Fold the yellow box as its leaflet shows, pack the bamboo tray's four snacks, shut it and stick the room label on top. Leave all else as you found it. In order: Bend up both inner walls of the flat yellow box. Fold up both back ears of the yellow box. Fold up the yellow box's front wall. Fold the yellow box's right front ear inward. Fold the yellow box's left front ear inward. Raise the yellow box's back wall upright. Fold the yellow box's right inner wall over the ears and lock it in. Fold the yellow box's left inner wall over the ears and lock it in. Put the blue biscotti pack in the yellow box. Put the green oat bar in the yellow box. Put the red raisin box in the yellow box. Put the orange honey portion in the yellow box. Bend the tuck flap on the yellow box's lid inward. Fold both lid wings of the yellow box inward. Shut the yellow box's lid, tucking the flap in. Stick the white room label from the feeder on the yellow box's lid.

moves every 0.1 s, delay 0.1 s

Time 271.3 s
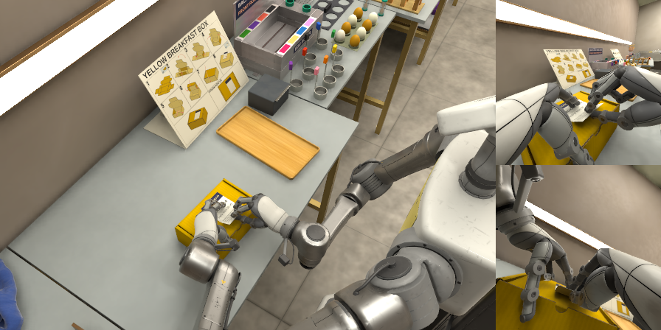C551 R493764418431565532453426549000t516537634i525552635m506554635r489546560e597772453 L486770413542581541539524411100t509507633i525391636m511389635r489457571e483703290

R499496502488500485500t499496500i500504501m500505500e493500490
R499497502488500485500t499492499i500511501m500511500r500498504e492500488 Lm492508502
R500498501488500485500t498489499i500515500m500512500r500497507 Lt500499501
R501498500488500485500t498489499i500513501m500509501r500497507 Lm491509502
R504498498490499488500t498490500i500507500r500499506
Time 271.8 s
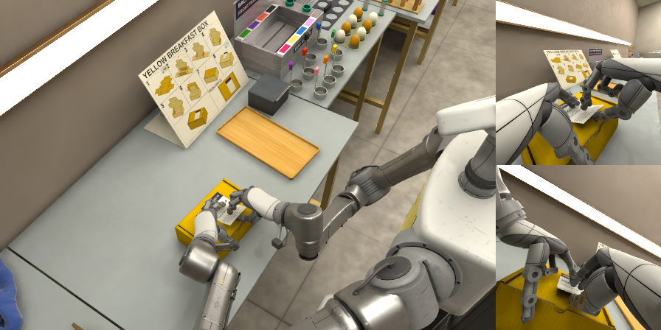C551 R493765419452586517437453561019t515531633i525566636m506567635r489543566e593772447 L486770413543581541538525411103t509510633i525391636m510389635r489457571e483703290

R507496496495499493500t498490501r500500504 L502508500496500499500m491509501
R508496495t498490501r500500503 Lt500497501m490509501
Rt499495501r500500502 Lm490510501
Rt501504500 Lt500498500m491512501
Rt501507500
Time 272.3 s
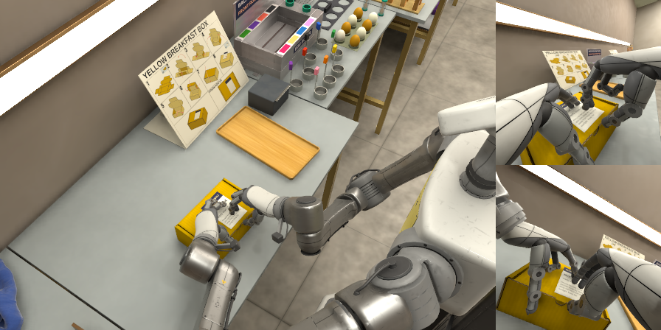C551 R495764417457589513434459563028t514524634i525568636m506568635r489543571e593772444 L487770414542581541537526411102t509509634i525391636m507388635r489457571e483703291

Rt501507500 Lt501496501m492513502
R500499500t501505500 Lt501496501m492513502
Rt501504500 Lm492513502
L501508499t500497500m492514502
R500500500 Lm492515502
Lt500499500
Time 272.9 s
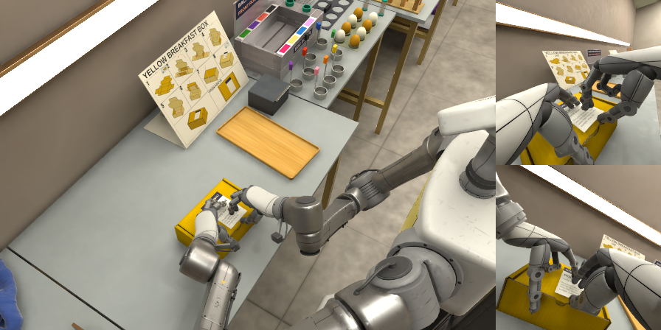C551 R495764417457589513434459563020t516532634i525568636m506568635r489543571e592772444 L487770414542581541537526411098t510505634i525391636m507389635r489457571e483703291

Lm492516502
hold
R500499501 Lt500501500m492516501
R499499504498500496500 L501504499
R497498508497499490500e487493500 L501498498m493517501
R497497510496498486500e482490499 L502494497
R497496510496498484500e481489498 L503492495m496513501
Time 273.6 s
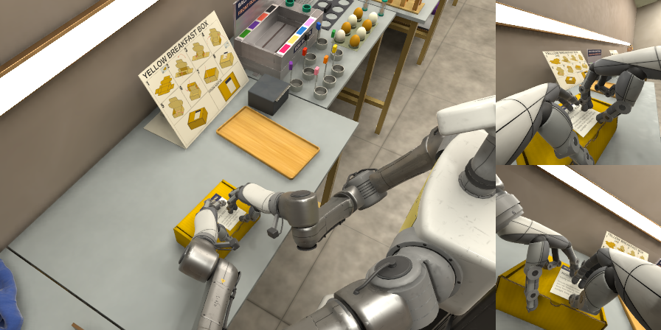C551 R494764420468594509429470563020t516532634i525568636m506568635r489543571e588770444 L486768413542581540538524411096t509507634i525391636m501397636r489457571e482700290

R498496509496498485500e479486502 L503486492m498509500
R498496509497498485500e477483510 L500479487m499505500
R498496510497498485500e477482510 L491480478m503492500
R498497510496498485500e479482510 L482486468m505487500
R498504507497499490500e487486513 L475490461m505488499
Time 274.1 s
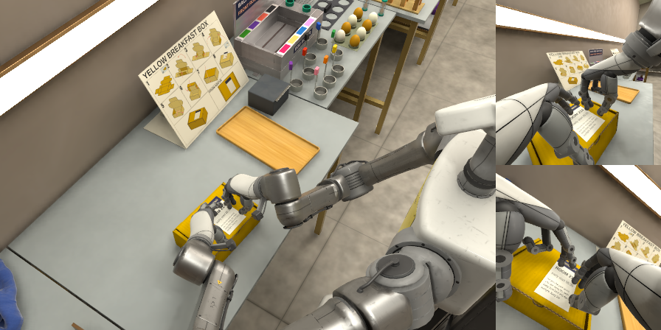C551 R493763424495600502421495562020t516532634i525568636m506568635r489543571e578762447 L483761404543582538539522410095t509506634i525391636m502398636r489457571e483684286

R499511504e497494512 L473490460t500501500m505493499
R500514502 L474491460
R501513501 L474491460
R501508500 L474491460e508482492
Ri501501500 L474491461e509496486
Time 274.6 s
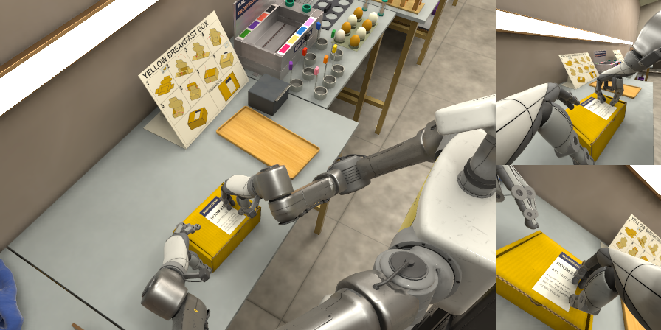C551 R492767425497600501421497561019t516533634i525568635m506568635r489543571e578761450 L468756383543582539539522411099t509507634i525391636m507391635r489457571e487666282

Ri501501500 L482495473
L492499488
hold
R502506501t500499501m501501500
Ri501502501
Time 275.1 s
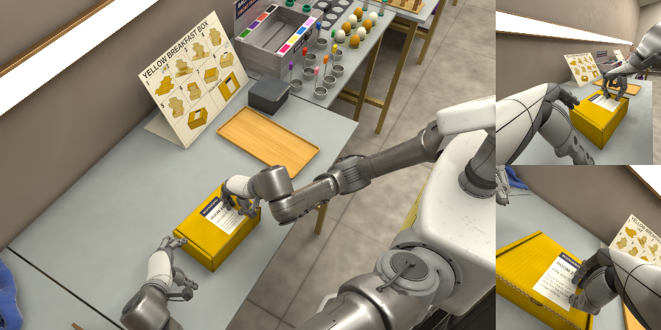C551 R492767425498600501421498562019t516533634i526568635m507569635r489543571e578761450 L464755375543582538539521410099t509507634i525391636m507391635r489457571e489666279

hold
L501499501
L500499502
Rm499500500
Rt500498501
hold
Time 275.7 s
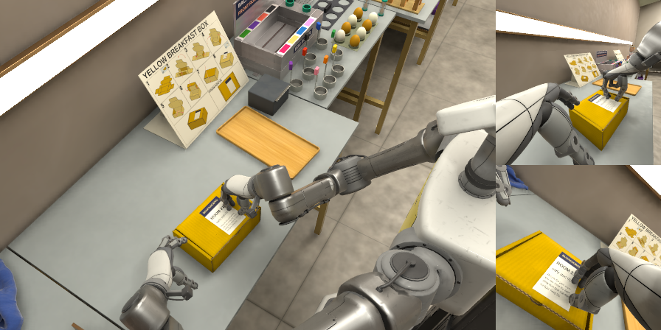C551 R493767425498600501421498562019t516534634i526568635m506569635r489543571e578761450 L463755376543582538539521410099t509507634i525391636m507391635r489457571e489666279

Rt500497501i500502501
R501503501
R501494501
R497488504i500503501
R487488512t500499500i500501500
R478493519t500501499i500499499
R473496523e486483513
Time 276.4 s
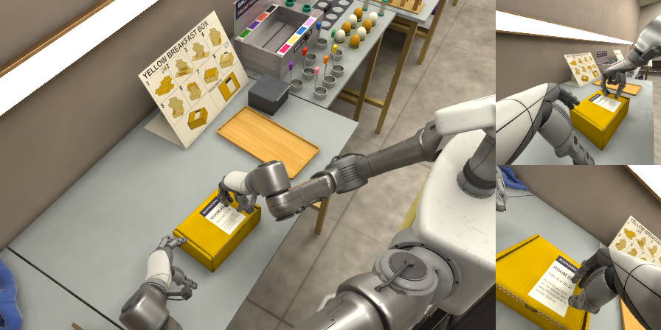C551 R489764428499600501421498562022t515531635i526570636m506569635r489543571e574758451 L463755376543582538539521410099t509507634i525391636m507391635r489457571e489666279

R476499520e487482519
R487506512e494486521
R497511504e500492518
R502512500e502496513
R502508500e501497508
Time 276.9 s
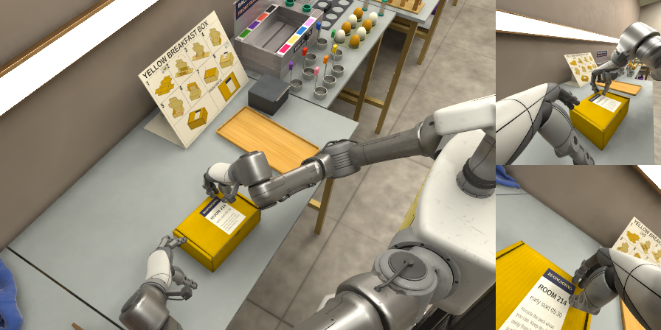C551 R480767434498600501421498562020t516532634i526569635m506569635r489543571e571752460 L463755376543582538539521410099t509507634i525391636m507391635r489457571e489666279

R502507500
R501503500i500499500
R501495500e495491508
R497489495m501499500e487480513
R487488482e476468509
